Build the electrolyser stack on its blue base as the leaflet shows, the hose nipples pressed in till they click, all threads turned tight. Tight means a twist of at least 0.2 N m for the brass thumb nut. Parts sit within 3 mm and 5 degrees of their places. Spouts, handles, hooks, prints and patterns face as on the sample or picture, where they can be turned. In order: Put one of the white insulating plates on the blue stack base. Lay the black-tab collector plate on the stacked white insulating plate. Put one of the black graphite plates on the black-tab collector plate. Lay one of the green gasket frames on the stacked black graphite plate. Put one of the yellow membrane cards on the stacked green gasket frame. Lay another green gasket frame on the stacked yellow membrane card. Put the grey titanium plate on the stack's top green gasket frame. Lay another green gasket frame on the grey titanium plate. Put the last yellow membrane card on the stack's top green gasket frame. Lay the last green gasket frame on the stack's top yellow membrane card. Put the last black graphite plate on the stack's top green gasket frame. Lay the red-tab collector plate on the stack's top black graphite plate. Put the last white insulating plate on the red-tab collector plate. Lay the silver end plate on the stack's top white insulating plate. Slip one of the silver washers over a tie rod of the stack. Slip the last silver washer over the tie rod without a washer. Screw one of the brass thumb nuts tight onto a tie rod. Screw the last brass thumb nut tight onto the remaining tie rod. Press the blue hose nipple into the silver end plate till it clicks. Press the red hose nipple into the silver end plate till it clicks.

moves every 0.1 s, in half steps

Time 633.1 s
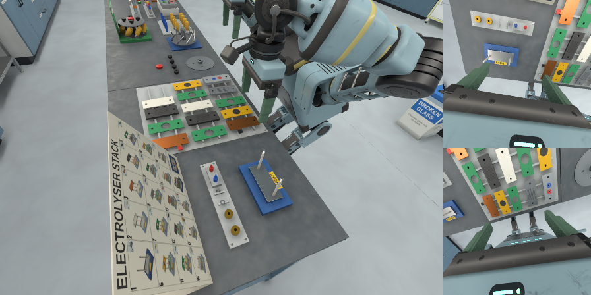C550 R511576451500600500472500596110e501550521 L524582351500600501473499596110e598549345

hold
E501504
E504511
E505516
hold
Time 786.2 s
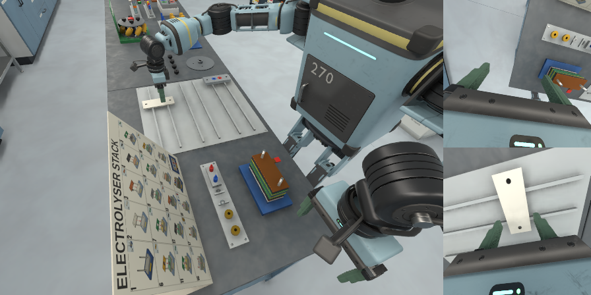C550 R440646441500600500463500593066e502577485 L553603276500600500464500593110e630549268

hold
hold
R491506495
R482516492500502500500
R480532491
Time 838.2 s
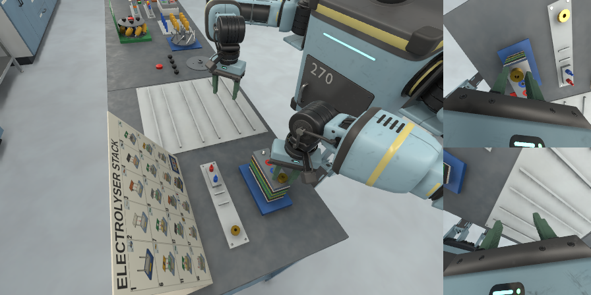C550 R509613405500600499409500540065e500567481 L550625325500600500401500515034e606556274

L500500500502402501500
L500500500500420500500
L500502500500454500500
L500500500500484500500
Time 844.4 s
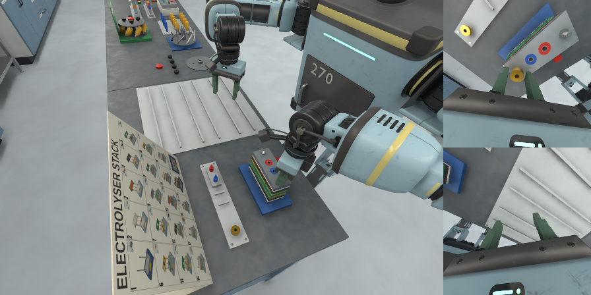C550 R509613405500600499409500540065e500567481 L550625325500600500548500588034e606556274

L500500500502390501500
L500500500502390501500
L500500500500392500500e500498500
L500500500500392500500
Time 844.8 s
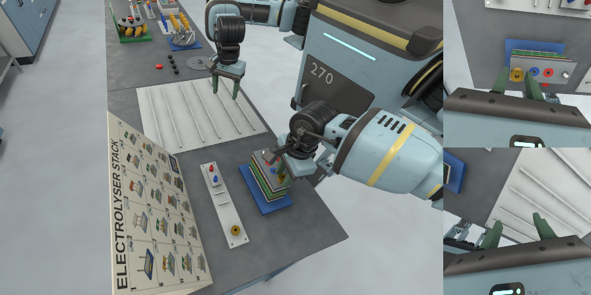C550 R509613405500600499409500540065e500567481 L550625325500600500470500595034e607556274

L499500502502390501500
L500500500502390501500e500498500
L501500498500392500500
L500500500500392500500
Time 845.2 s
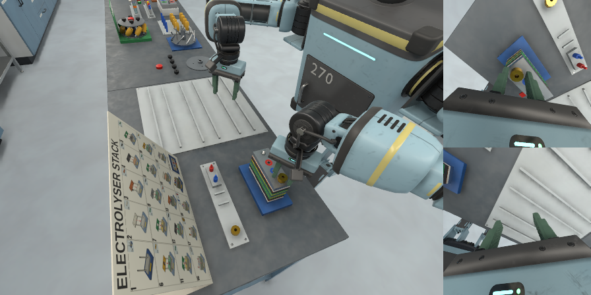C550 R509613405500600499409500540065e500567481 L550625325500600500410500544034e607556274

L499500502502394501500e500496500
L500500500502402501500
L500498500500418500500
L500498500500452500500
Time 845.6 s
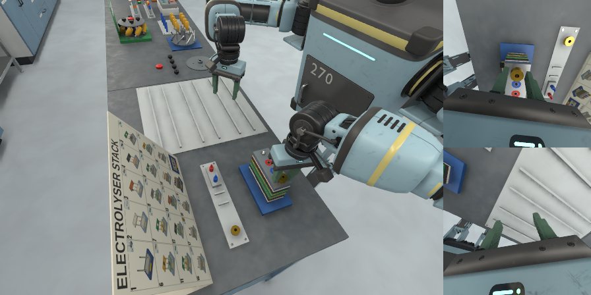C550 R509613405500600499409500540065e499567481 L550625325500600500403500475034e607556274

hold
hold
hold
hold
L500502500500500500485
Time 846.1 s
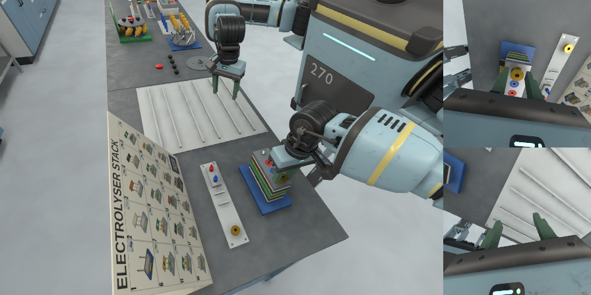C550 R509613405500600499409500540065e499567481 L550625325500600500405500469034e607556274

hold
L500500500
hold
L500500500500506500500
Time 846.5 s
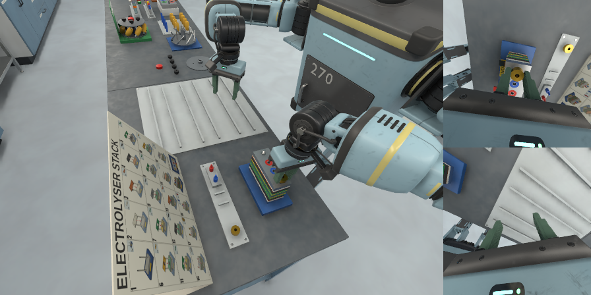C550 R509613405500600499409500540065e499567481 L550625325500600500405500469026e607556274

L500500500500534500493
L500500500500568500504
L500500500500592500500e499496502
L498500499500602500500
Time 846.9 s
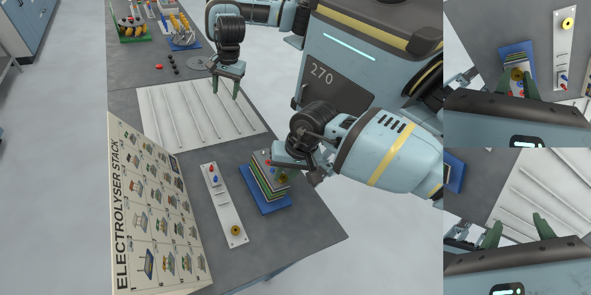C550 R509613405500600499409500540065e500567481 L550625325500600501402500521026e607556274

L498500499498608499500
L498500499498610499500e496500502
L498500499500610500500
L498500499500608500500
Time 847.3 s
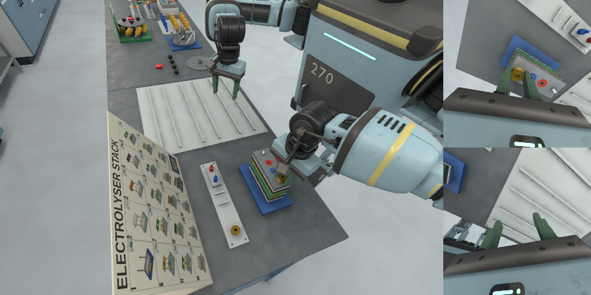C550 R509613405500600499409500540065e500566481 L550625325500600501447500585026e607556274

L498500499500608500500e500498500
L497500501500610500500
L497500501499610502500
L497500501499608502500e500498500
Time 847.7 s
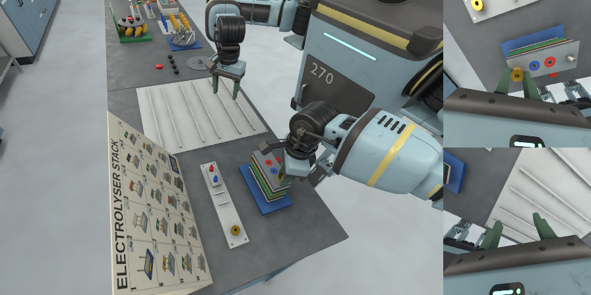C550 R510613405500600499409500540065e500567481 L550625325500600501524500597025e607556274

L497500501500608500500
L499500502498610499500
L499500502500610500500e497500501
L499500502500610500500
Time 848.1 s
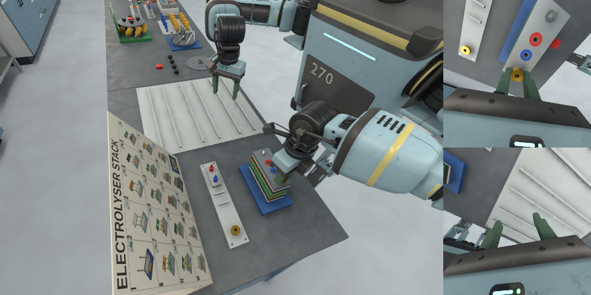C550 R510613405500600499409500540065e500567481 L550625325500600500587499550025e607556274

L499500502500610500500
L499500502500610500500e500498500
L499500502500608500500
L499500502500608500500
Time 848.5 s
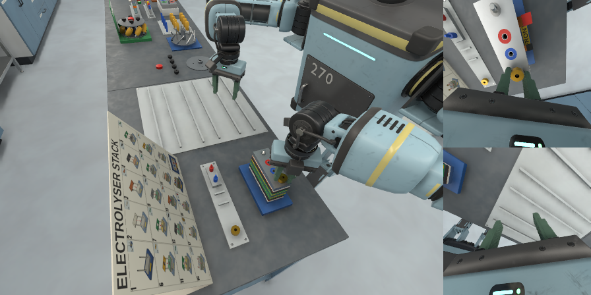C550 R510613405500600499409500540065e500567481 L550625325500600500596500472025e606556274

L499500502500610500500e500500500
L499500502500610500500
L499500502500610500500
L500500500500610500500e500500500
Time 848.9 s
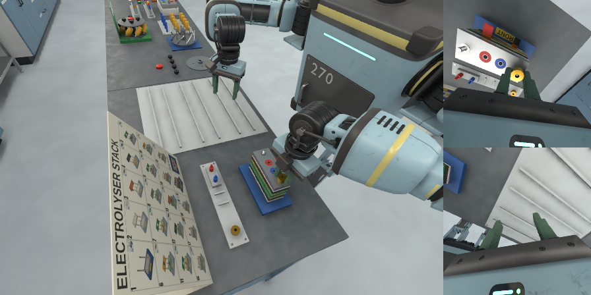C550 R509613405500600499409500540065e500567481 L550625325500600500546500411025e607557274

L500500500500608500500
L499500502500606500500
L499500502500600500500e499498502
L499500502499586502510
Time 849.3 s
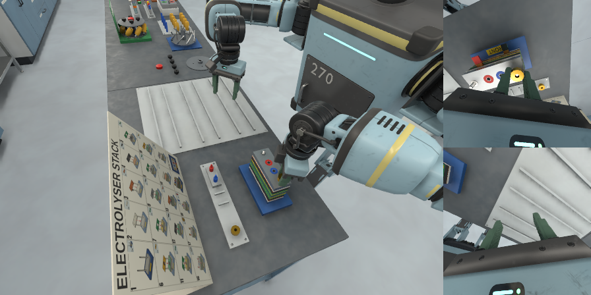C550 R509613405500600499409500540065e500567481 L550625325500600501473501404027e607557274

L500500500499550502509
L500502500500518500500
hold
L500500500500494500500
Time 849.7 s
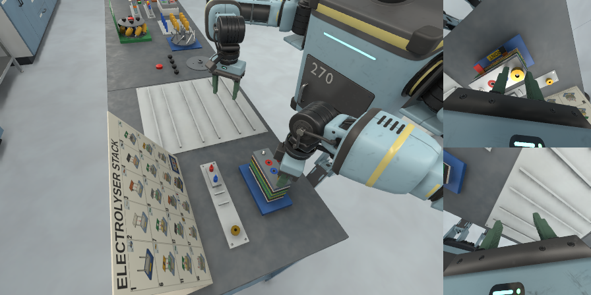C550 R509613405500600499409500540065e500567481 L550626325499600501460500409034e607557274

L500500500500464500500
L500500500500432500500
L501500498500410500500e497496501
L501500498500398500500
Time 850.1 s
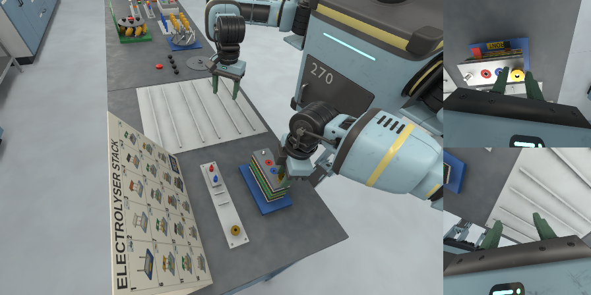C550 R509613405500600499409500540065e500567481 L550626325499600500510500401034e607557274

L500500500500392500500
L499498502500390500500e499496502
L500500500500390500500
L500500500502392501500
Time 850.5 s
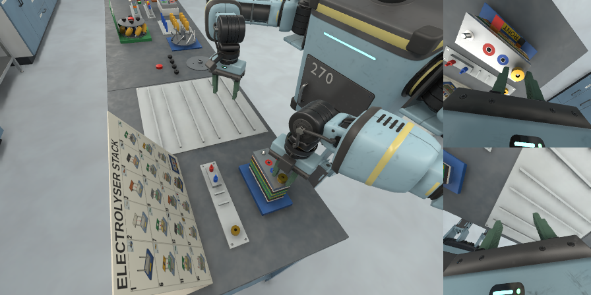C550 R509613405500600499409500540065e500566481 L550625325500600500579500439034e606556274

L502502501502392501500e501500498
L500500500500390500500
L500500500500390500500
L500500500502392501500e502498501
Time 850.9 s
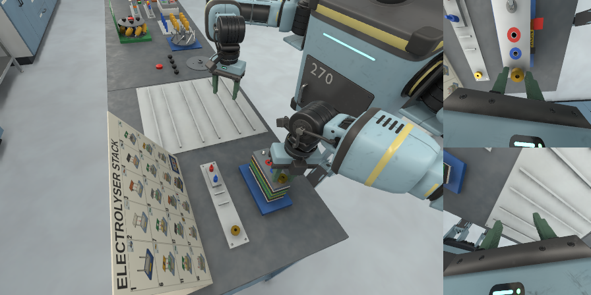C550 R509613405500600499409500540065e500567481 L550626325500600500599500514034e606557274

L500500500502392501500
L500498500500390500500
L500502500501390498500e497500501
L500500500500392500500
